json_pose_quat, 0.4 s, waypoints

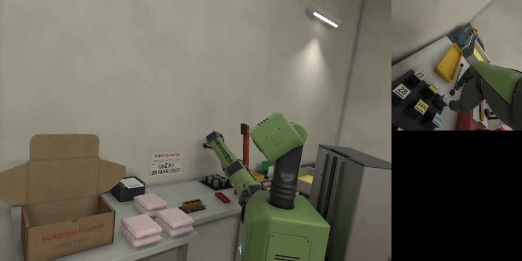R 124 -793 89, -23 16 -96, -73 -68 6, 16, tips 15 25 124, 15 68 125, 6 43 74, -10 40 66. Base. Camera 247 644 491, 6 -99 -13, -99 -8 11
{"arm": {"position": [0.124, -0.793, 0.089], "rotation": [0.029, -0.907, 0.396, 0.137], "gripper": 0.016, "thumb": [0.015, 0.025, 0.124], "index": [0.015, 0.068, 0.125], "middle": [0.006, 0.043, 0.074], "ring": [-0.010, 0.040, 0.066]}, "base": [0.000, 0.000, 0.000]}

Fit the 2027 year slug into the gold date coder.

{"arm": {"position": [0.122, -0.794, 0.068], "rotation": [0.040, -0.902, 0.405, 0.146], "gripper": 0.015}, "base": [0.000, 0.000, -0.001]}
